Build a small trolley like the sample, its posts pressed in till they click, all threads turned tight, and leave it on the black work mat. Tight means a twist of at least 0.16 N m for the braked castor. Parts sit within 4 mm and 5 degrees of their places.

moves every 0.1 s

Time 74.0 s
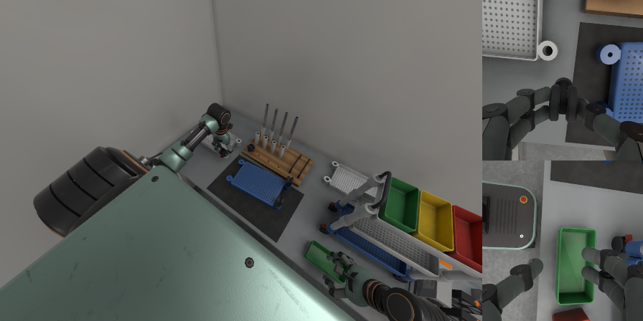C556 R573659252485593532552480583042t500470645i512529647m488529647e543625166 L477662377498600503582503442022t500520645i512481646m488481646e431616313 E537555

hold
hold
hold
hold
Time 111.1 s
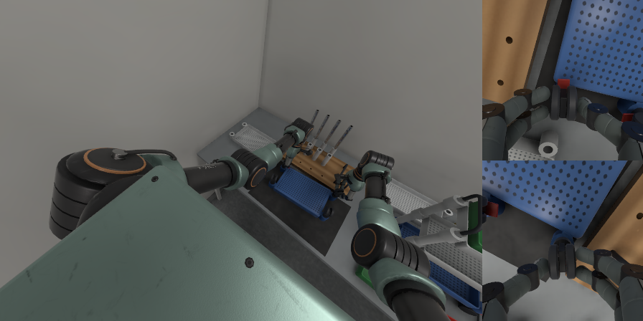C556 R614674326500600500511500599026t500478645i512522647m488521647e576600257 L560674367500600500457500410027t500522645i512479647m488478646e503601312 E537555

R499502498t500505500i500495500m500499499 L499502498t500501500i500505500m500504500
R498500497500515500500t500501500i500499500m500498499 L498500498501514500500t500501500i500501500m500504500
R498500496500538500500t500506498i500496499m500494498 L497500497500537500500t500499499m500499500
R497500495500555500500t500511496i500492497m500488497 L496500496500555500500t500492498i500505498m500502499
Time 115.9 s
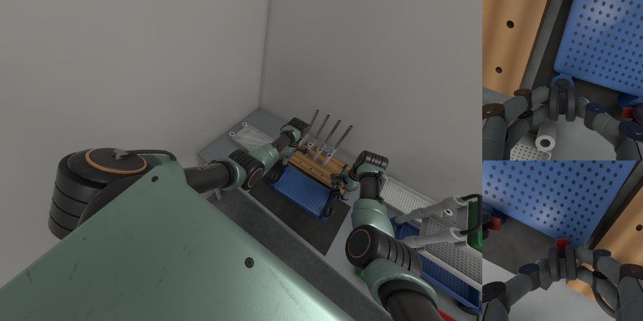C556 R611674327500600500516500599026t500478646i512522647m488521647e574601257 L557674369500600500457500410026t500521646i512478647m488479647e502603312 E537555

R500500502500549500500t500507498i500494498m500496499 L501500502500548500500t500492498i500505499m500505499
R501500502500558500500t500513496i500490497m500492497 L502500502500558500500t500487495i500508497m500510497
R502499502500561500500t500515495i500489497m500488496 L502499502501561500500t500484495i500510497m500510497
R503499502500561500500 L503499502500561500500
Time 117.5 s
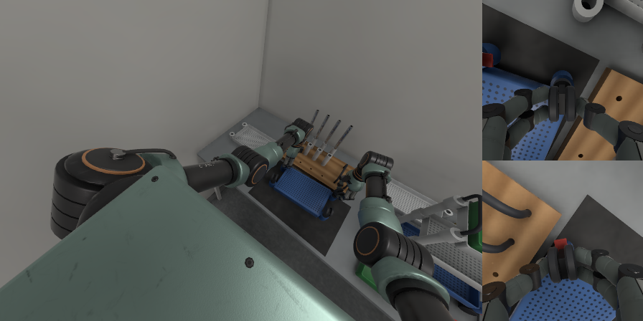C556 R615674326500600500491500400025t500479645i512520647m488522647e577599258 L560674368500600500536500593025t500521646i512478647m488479647e504599313 E537555

R499490498t500497500i500503500m500503500 L500490497t500503500i500497500m500497500
R499486499501487500500t500497500i500504500m500504500 L500487497500487500500t500503499i500496499m500496499
R499485499500465500500t500495500i500506500m500505500 L498486498500464500500t500506500i500495500m500494500
R498489498500447500500t500495500i500505500m500503500 L498489498500446500500t500505500
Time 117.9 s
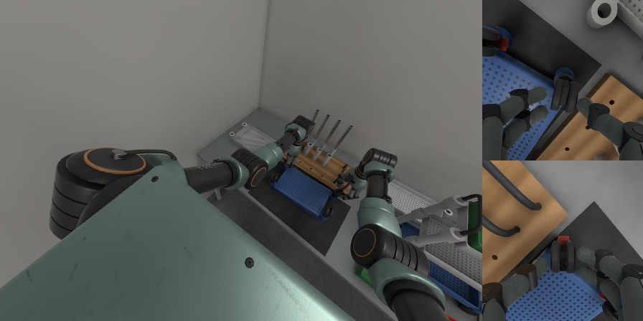C556 R614670327500600500522500402034t500474645i512525647m488527647e576600257 L560670368500600500506500600035t500526646i512474646m488475647e504601312 E537555

R499493498500440500500 L498493499500439500500t500504500
R498498498500439500500i500502500 L498497499500439500500
R499499499500440500500 L498499499500440500500
R499499499500440500500 L499499499500440500500
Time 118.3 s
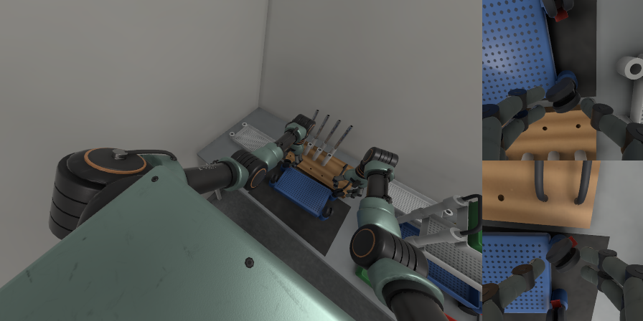C556 R614669326500600500588500453038t500472645i512527647m488527647e576600257 L560669368500600500428500569039t500529646i512473647m488473647e503602311 E537555

R499498498500439500500 L499499499500440500500
R499498498501440500500 L499498498500440500500
R499499498501439500500 L499499498500439500500
R500499498500438500500 L499499498500438500500
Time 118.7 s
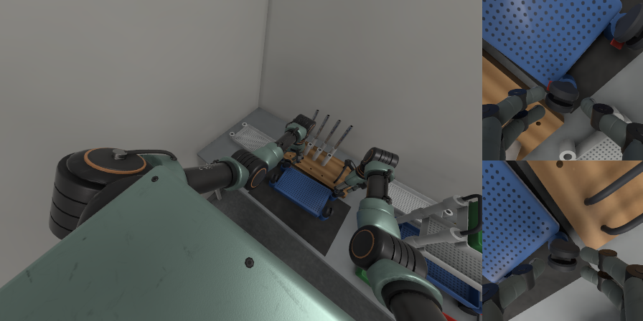C556 R614669326500600500593500536038t500472645i512527647m488527647e575601257 L560669367500600500400500491039t500529646i512473647m488473647e504601311 E537555

R500499498500440500500 L499499499500440500500
R500499498500439500500 L499499499500439499500
R499500498500439500500 L499500499500439499500
R499501499500442500500 L499501498500442500500
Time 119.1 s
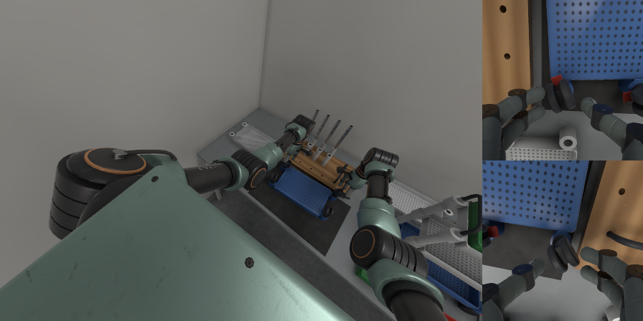C556 R614669326500600500544500590038t500472645i512527647m488527647e576601257 L560669367500600500433500426039t500529646i512473647m488473647e503602311 E537555

R499500499500458500500 L499500498500458500500
L499499498500481500500
R499499498500496500500 L499499499
L499499499
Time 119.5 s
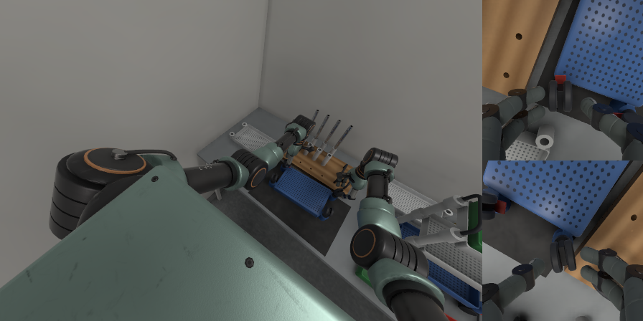C556 R614670326500600500508500600038t500472645i512527647m488527647e576600257 L560670367500600500465500406039t500529646i512473647m488473647e504601311 E537555

hold
hold
hold
R500504499501493500500t500505500i500495500m500494500 L500505500500498500500t500495500i500505500m500505500
R500510499501487500500 L501510501500496500500
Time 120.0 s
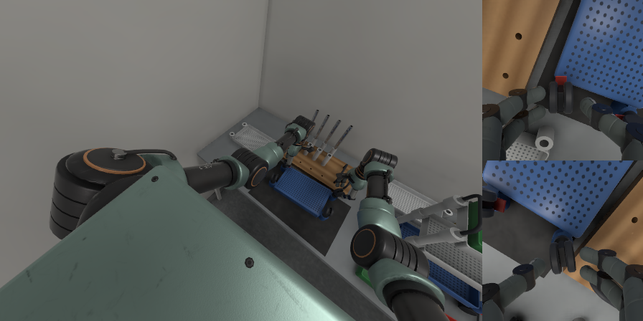C556 R615671326500600500502500600034t500474645i512525647m488525647e576600257 L561671368500600500467500406035t500527646i512475647m488475647e504601312 E537555

R500511499500490500500t500505500i500495500 L500510501t500495500i500505500m500505500
R499507499t500505500i500495500m500494500 L499507499t500495500i500505500m500505500
R499504499t500505500i500495500m500494500 L499504499t500495500i500505500m500505500
R499501498500504499500t500502500i500495500m500494500 L499500498501503500500t500495500i500505500m500505500
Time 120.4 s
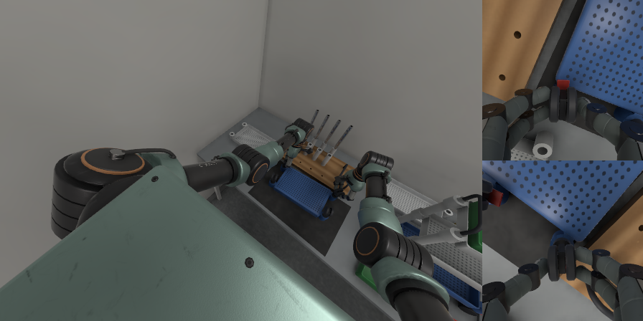C556 R615674327500600500497500600025t500478646i512520647m488520647e577599258 L561674368500600500468500405026t500522646i512479647m488480647e505599313 E537555

R498499497500524499500t500502499i500498499m500498499 L498499497501523500500t500497499i500502499m500502499
R498500495500545500500t500508497i500495498m500494497 L497500496500546500500t500492497i500505498m500506498
R497500494500557501500t500514495i500492497m500490496 L496499496500558500500t500487494i500510496m500509496
R496499495500560500500t500515495i500490497m500488496 L495499497500560500500t500486494i500511496m500510496
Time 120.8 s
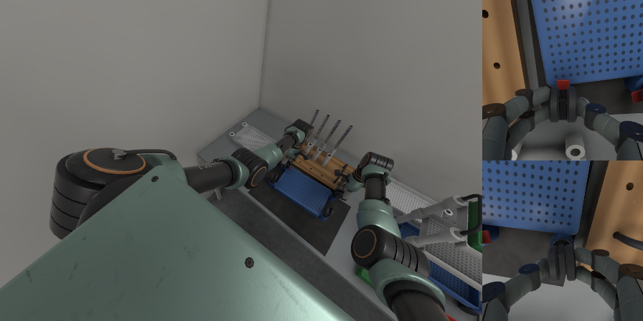C556 R614674326500600500547500588023t500479645i512520646m488520647e576600257 L560675367500600500425500434024t500521645i512480646m488481646e504601312 E537555

R495499496500561500500 L495499498500560500500t500486495i500511497m500510497
R495499497500561500500t500513495 L494498499500561500500
R495499498500561500500 L494498500500562500500
R494499499500562500500 L495498501500562500500t500486495
